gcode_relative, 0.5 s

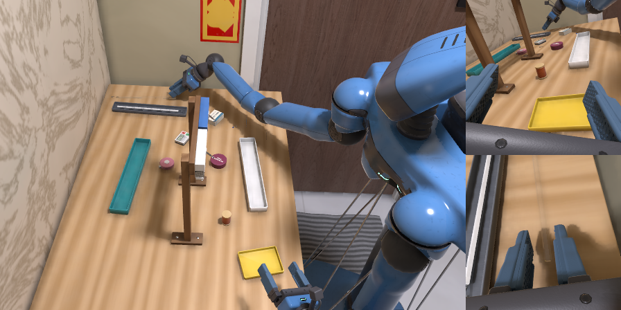R 591 -781 36, 77 -6 -64, -8 -100 0, 26. L 349 144 131, 24 -97 -1, -88 -22 -42, 94. Camera 603 723 1138, -13 -70 -70, -99 14 5

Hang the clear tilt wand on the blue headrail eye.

T1 G91 G1 X3.2 Y-0.2 Z-17.3
